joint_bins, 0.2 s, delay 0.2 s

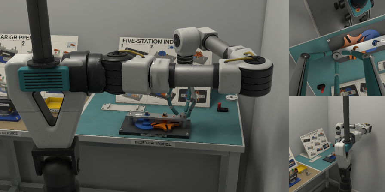R joints 87 106 -81 125 -87 91 167, 289 -435 81, 0 0 -100, 85 53 0, 37, tips 0 -25 200, 21 12 199, -21 12 199. Torso joints 315. Base. Camera -999 -286 766, 90 0 -43, -1 -100 -2

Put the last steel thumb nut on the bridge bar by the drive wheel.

133 112 124 127 127 129 71 32 128 128 128 128 128 128 128 128 128 128 128 128 128
